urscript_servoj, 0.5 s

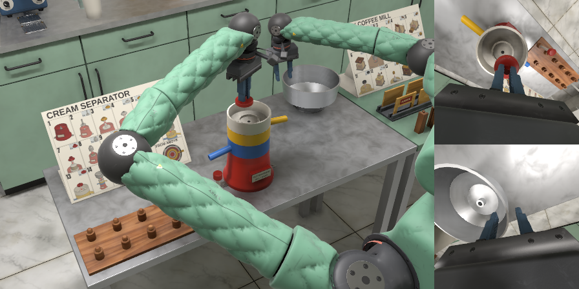R joints 105 27 -104 63 -79 95 -130, 990 -230 151, -3 -11 -99, 27 96 -12, 38. L joints 114 38 -88 102 -68 102 -89, 715 112 314, 0 1 -100, -41 91 1, 13. Torso joints 461. Base. Camera -319 736 1046, 71 -36 -60, -48 -88 -3
servoj([1.8412, 0.4754, -1.8129, 1.1028, -1.3852, 1.6579, -2.2704]) # right
rq_move(167) # right
servoj([1.9913, 0.6620, -1.5432, 1.7865, -1.1922, 1.7733, -1.5540]) # left
rq_move(226) # left
set_torso([0.461])
set_base([0.000, 0.000, 0.0000])

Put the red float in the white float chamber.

servoj([1.8418, 0.4768, -1.8127, 1.1049, -1.3854, 1.6577, -2.2697]) # right
servoj([1.9503, 0.6521, -1.5516, 1.8234, -1.2234, 1.7297, -1.5190]) # left
rq_move(255) # left
set_base([0.000, 0.000, 0.0001])
